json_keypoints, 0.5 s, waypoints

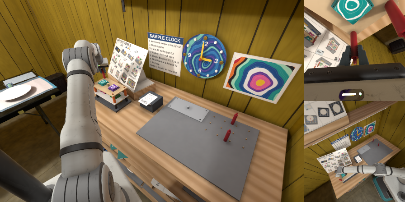R 398 771 190, 23 46 -86, -89 45 1, 16. Camera 114 -206 660, 46 63 -63, 79 -61 -4
{"arm": {"points": [370.8, 715.2, 292.4, 414.1, 762.5, 189.4, 381.8, 778.7, 189.6]}}

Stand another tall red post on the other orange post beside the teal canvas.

{"arm": {"points": [370.9, 716.2, 275.9, 406.9, 766.3, 172.5, 388.8, 775.3, 172.6]}}
